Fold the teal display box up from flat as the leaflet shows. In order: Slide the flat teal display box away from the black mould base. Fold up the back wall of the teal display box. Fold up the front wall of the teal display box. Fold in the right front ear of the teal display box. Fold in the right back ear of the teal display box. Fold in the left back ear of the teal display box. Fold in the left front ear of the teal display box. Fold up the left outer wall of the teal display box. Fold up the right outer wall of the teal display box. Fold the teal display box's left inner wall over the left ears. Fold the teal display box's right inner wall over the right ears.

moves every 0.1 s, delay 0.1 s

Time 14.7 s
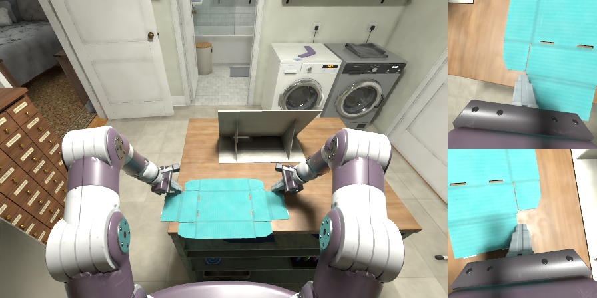C544 R555677370457588520499477597000e567571318 L455676369542588521502522402000e440569317

R499495497 L500492498497500499500
R497486496 L501481498496500499500
R487485486 L511481497496500499500
R476493471 L523492491496500500500
R471499464 L530498490496500500500
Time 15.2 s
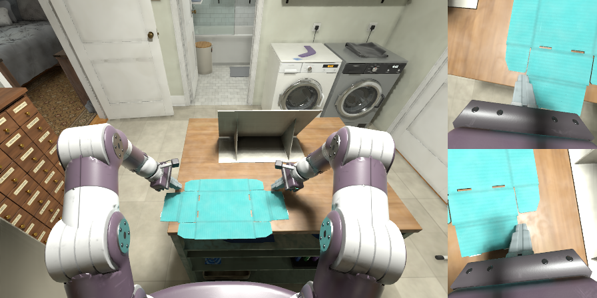C544 R550673365457588519499479598000e563565314 L460671368543589516502516401000e443565316

R470500463501500501500 L531499490496500499500
R470500463 L531500490497500499500
R470500463 L531500489497500499500
R469500462 L531499489497500499500
R469500462 L531499489496500499500
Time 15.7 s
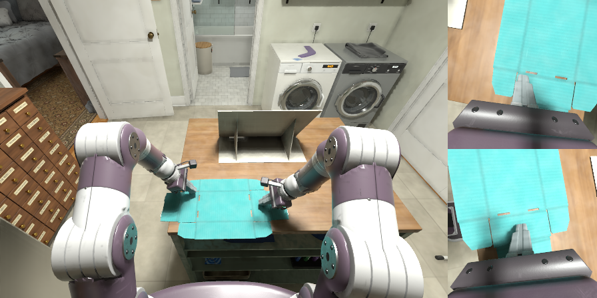C544 R535673348457588520499477597000e554559304 L475671363544589510502511401000e452564315

R469499463500499501500 L531499489496500499500
R470499463 L531499490496500499500
R470499463 L531499490497500499500
R469500463e483497477 L530501490497500499500
R469500463501499501500e483497480 L525505491497500499500
